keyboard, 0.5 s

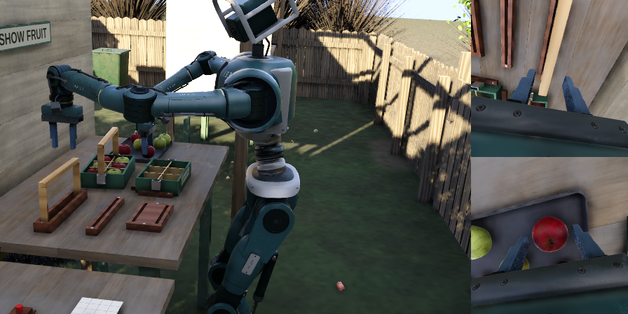R -333 642 2053, 1 100 0, -13 0 -99, 72. L -497 469 1503, 0 100 0, -99 0 12, 46. Base. Camera 685, 2 31 95, 100 -5 0

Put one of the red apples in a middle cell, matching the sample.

R> r1 x21
